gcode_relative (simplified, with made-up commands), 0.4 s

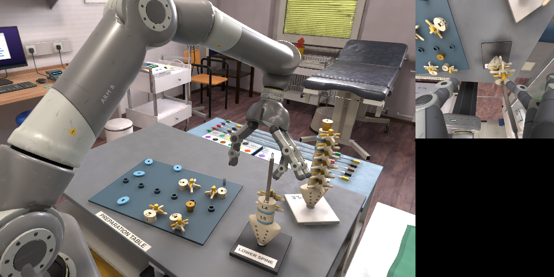R 612 70 1000, -34 -16 -93, 34 -94 4, 104, tips 0 -70 176, 30 124 157, 0 58 178, -30 125 157. Base. Camera 111 -409 1405, 52 74 -43, 82 -57 1

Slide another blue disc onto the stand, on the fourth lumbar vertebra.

G91 G1 X-15.0 Y75.8 Z-2.1 A1.3 B-2.8 C18.8 S74.5
M100 (thumb) 0.0 11.5 0.2
M100 (middle) 0.0 -14.9 -11.3
